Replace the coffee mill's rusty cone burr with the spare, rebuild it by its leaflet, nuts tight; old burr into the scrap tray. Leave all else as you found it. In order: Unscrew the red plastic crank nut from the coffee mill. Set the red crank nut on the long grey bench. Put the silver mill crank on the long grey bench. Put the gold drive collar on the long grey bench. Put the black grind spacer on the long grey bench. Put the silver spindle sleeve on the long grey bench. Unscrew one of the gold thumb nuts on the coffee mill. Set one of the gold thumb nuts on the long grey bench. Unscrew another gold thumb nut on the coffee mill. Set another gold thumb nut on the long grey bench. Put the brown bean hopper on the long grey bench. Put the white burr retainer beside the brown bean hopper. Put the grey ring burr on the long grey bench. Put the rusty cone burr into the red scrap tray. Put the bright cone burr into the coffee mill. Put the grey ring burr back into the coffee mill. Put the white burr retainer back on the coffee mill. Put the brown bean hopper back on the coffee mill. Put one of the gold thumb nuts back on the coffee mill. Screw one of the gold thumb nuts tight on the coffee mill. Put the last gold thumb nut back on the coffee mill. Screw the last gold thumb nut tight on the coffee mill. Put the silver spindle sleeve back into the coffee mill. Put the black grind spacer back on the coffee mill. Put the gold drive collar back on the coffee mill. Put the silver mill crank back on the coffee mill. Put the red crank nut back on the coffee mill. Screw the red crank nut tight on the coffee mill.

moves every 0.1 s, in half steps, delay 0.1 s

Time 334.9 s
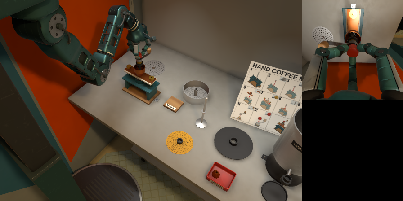C549 R480692490501600500408501460022t500481652i517510652m484509652e440666430

hold
hold
hold
R500500500500516500500
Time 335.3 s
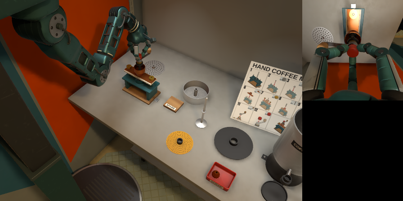C549 R480693490501600500408501460022t500481652i517510652m484509652e440666430

R500500500500532500500
R500500500500538500500
R500502500501534502500
R500502500500520500500
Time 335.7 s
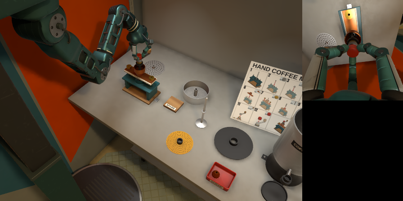C549 R481693490500600500401500485022t500481652i517510652m484509652e440665433

R500500500500508500500
hold
Ri488491494m513491493
Rt500508497i491493495m510493495
Rt500503499i497498499m503498499
Rt500499500i501500500m499500500
Rt500499500
R498502501t500498500i501501500m499501500
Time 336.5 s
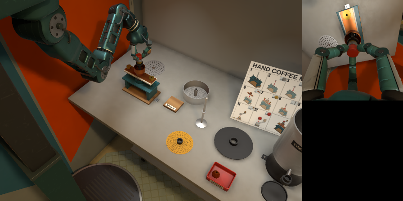C549 R481693490500600500401500488025t500479652i519511652m483510653e440664433

Rt500498500i502501500m498501500
Rt500496500i503502500m497502500
hold
Rt500499500m497502500
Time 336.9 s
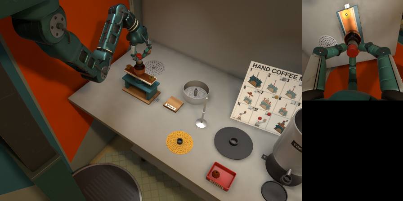C549 R480693490500600500401500488032t500475652i521512652m480511653e440664433

Rt500499500
R505500502
R526498512
R539496519
R515496516
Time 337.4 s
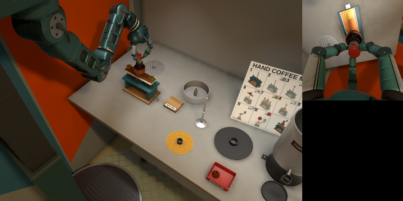C549 R484693492500600500401500488037t500474652i525515653m478513653e442663436

R481498511
R466500517i493496498
R462500525i491495497
R460500513i489494497
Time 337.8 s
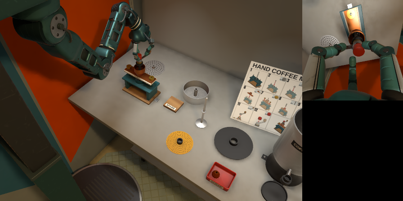C549 R481693494500600500401500488040t500474652i529517654m478513653e440662437

R465500492i488493496
R488502473i496498499
R507500463i502501501
R508500452
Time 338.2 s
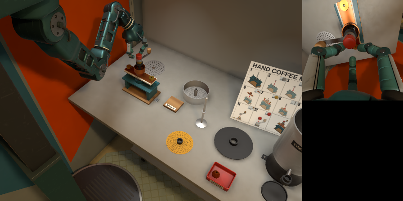C549 R476693493501600501401501488034t500471653i519511651m478513653e438665433

R497502448t500506499i503502501
R506500459t500508498
R524500478t500508498
R530500506t500502499
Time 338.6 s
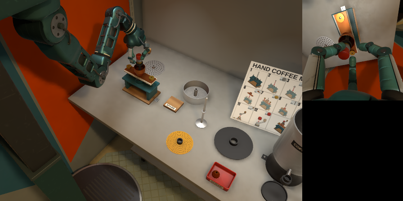C549 R479693484500600501401500488034t500475652i522513652m478513653e439667428

R527502526t500499500
R538500528
R546502519m505497498
R532502522m508495497
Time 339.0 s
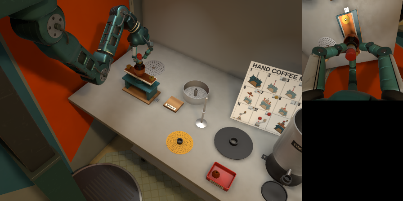C549 R484693488500600500401500487039t500475652i522513653m471517655e442664433

R507500531t500499500m509495497
R479498525m503498499
R461498515m499500500
R456500519m498501501
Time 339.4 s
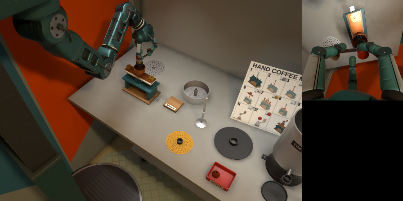C549 R486693492500600500401500488036t500474652i525514653m480512652e442663436

R459500528i495497498
R464500513i492495497
R468502489i491495497
R489502470i497498499
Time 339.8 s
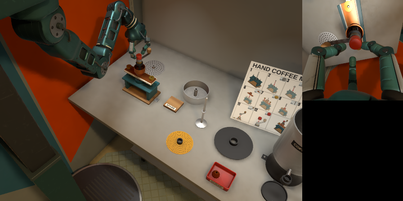C549 R477693495501600500401501488035t500474652i523513652m478513653e438664435

R507498463i500500501
R506500453t500502500i501501501
R496502450t500506499
R507500461t500509498
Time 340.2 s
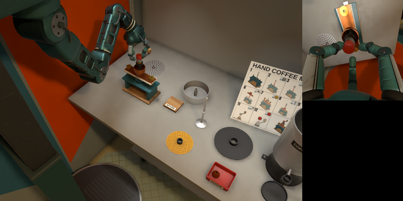C549 R477693488500600501401501488039t500468654i522513652m478513653e438667430

R524500478t500509498
R532500505t500502499
R529502526t500499500
R538500528t500498500
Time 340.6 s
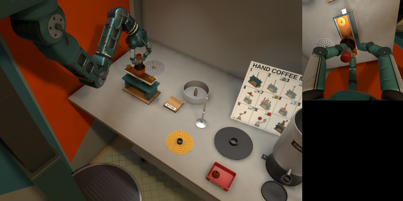C549 R480693485500600500401500487036t500476652i522513652m474515654e440666430

R546502519m506497498
R530500523m508495497
R505498530m509495497
R479498523m503498499
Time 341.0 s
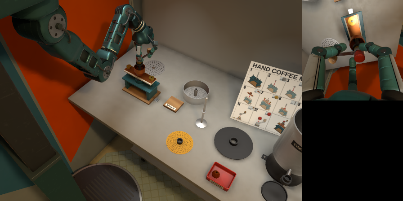C549 R487693491500600500401500488034t500475652i522513652m478513652e443663435

R463500514m499500500
R456500519m498501501
R461500527
R464500513i492496498
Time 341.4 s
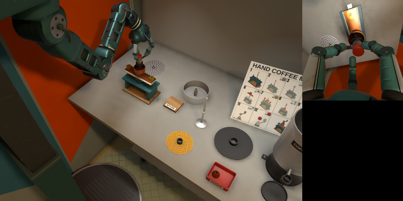C549 R481693494500600500401500488039t500475652i529516654m478512652e440663437

R469502490i491495497
R489502470i496498498
R505500462i501500500
R506500453t500502500
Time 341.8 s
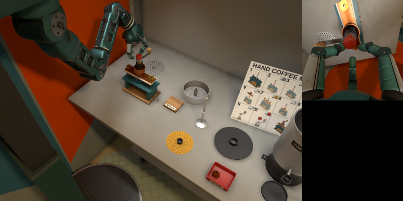C549 R476693493501600501401501487036t500471653i520512652m478513652e438665433

R498500449t500506499
R506500459t500508498
R523500476t500508498
R532502505t500502499
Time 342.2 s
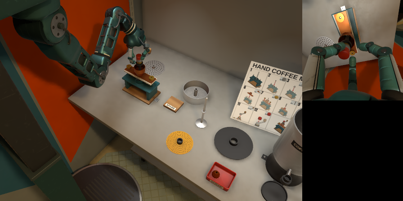C549 R479693484500600501401500488034t500475652i522513652m478513652e439667428

R529502527t500499500
R538500528
R546502519
R532500522m508495497
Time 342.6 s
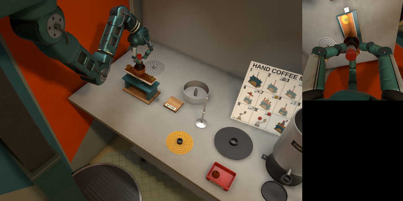C549 R484693488500600500401500487040t500475652i522513652m471517654e442664432

R507500531m509495497
R479498525m503498499
R461498515m500500501
R456500519m498501501
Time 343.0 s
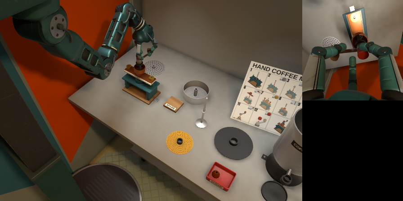C549 R486693492500600500401500488036t500475652i525515653m479512652e442663436

R461500527i495497498
R464500513i492495498
R469500490i491495497
R489502470i496498499
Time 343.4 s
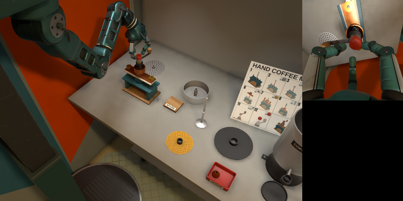C549 R477693495500600500401501488035t500475652i523513652m478513653e438664435

R505500462i500500501
R506500453i501501501
R498502449t500506499
R506500459t500508498
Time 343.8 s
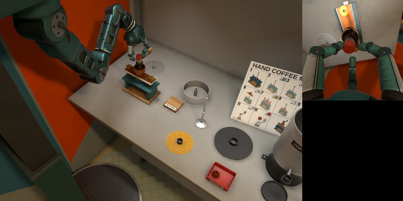C549 R478693488500600501401501488039t500468654i522513653m478513653e438667430

R523500476t500508498
R532500505t500502499
R529502527t500499500
R538500528
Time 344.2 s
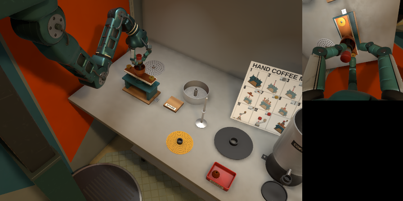C549 R480693485500600500401500487036t500476652i522513653m474515653e440666430

R546502519m506497499
R530500523m509495498
R505498530m509495497
R479498525m503498499
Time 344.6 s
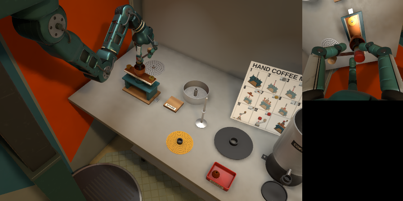C549 R487694491500600500401500488034t500475652i522513653m478513653e443663435

R463500514m499500500
R456500519
R462500529
R480500527i492496497
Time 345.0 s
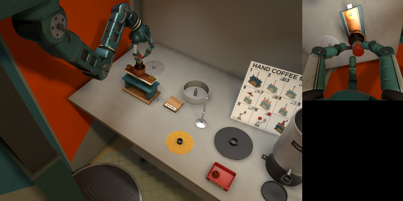C549 R481693494500600500401500488039t500475652i529517654m479512652e440663437

Ri491495497
Ri492495497
hold
Ri492495497
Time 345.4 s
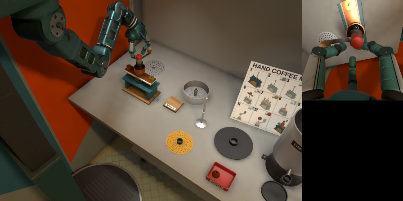C549 R479694496500600500401500488036t500475652i525515653m478512652e440662438

R493500492i492495497
R480500480i492495497
R485500471
R503500467i502501501
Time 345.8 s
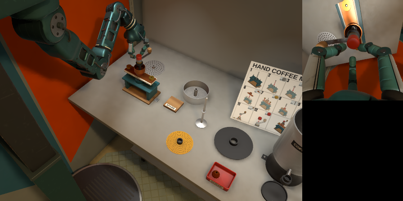C549 R476694494500600501401501488031t500474652i518510650m478512652e438664434

R505502457i505503502
R496502450
R501500457t500507498
R519500471t500509498
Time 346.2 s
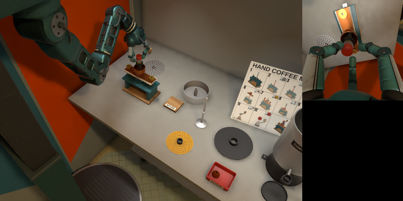C549 R477694486500600501401500488037t500470654i521512652m478512652e438667429

R529500498t500504499
R527502522t500499500
R535500530
R548500520
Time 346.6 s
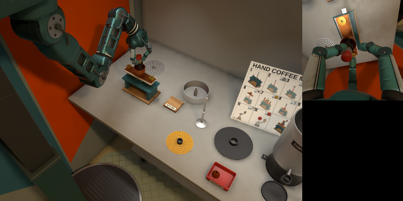C549 R481694486500600500401500487037t500475652i522513652m473515654e441665431

R537500520m507496498
R516500530m508495497
R487500528
R465498515m501500500
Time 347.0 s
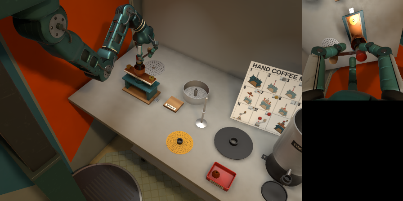C549 R487694492500600500401500488034t500474652i522513652m479512652e443662436

R456500514m499501501
R457500529
R463500520i493496498
R465500498i491495497
